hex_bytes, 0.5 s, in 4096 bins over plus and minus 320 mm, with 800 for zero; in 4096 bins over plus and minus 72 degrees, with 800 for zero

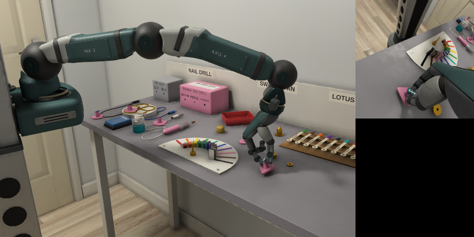R 218 440 860, 27 91 -32, -76 40 51, 0, tips 16 35 124, 16 58 125, 7 43 71. Base. Camera 1273, -2 34 94, 100 5 0

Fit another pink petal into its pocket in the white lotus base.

8137B4759800800800FFF8008008008017ED7FD7FE8027E3800800800
